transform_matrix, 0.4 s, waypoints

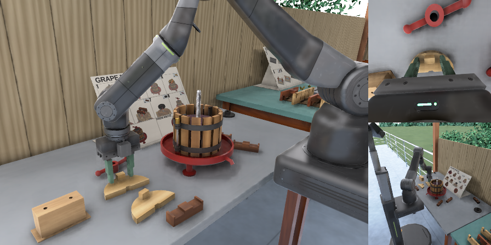R 498 392 32, 0 0 -100, -10 -99 0, 50. Base. Camera -105 741 440, 67 -67 -34, -70 -71 2
matrix: 0.995 -0.101 -0.005 0.498 -0.101 -0.995 0.000 0.392 -0.005 0.000 -1.000 0.032; gripper: 0.050
base: 0.000 0.000 0.000

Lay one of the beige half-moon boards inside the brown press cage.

matrix: 0.995 -0.101 -0.004 0.499 -0.101 -0.995 0.001 0.392 -0.004 -0.001 -1.000 0.033; gripper: 0.000
